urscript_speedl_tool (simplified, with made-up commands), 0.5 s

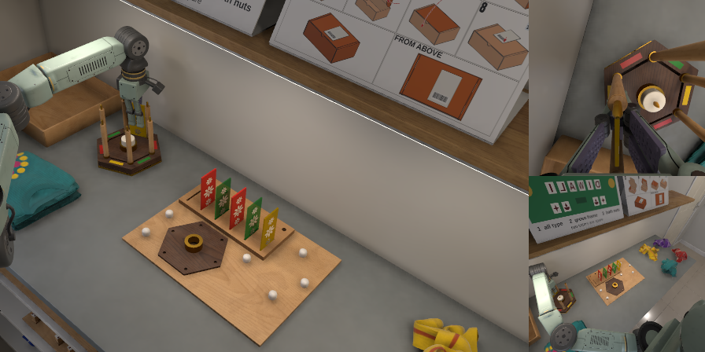R -283 943 1291, 0 100 0, -26 0 -96, 3. Base. Camera 1025, 6 66 75, 100 -9 0

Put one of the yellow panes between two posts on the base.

speedl(in_tool([0.000, 0.000, 0.001, 0.00, 0.00, 0.00]), a=5)
rq_move(217)
set_base([0.000, 0.000, 0.000])
